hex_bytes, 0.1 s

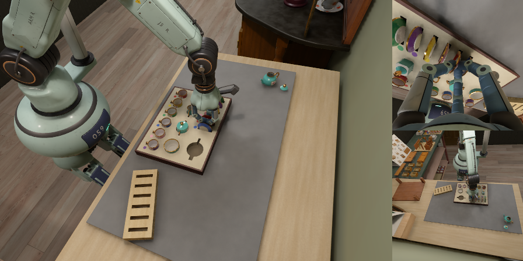R -14 612 502, -1 100 1, -35 1 -94, 1, tips 0 -10 146, 6 5 145, -6 5 145. Base. Camera 682, -7 80 60, 100 8 0

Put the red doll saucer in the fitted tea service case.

8007FB815800800800FFF800800800800800800800800800800800800
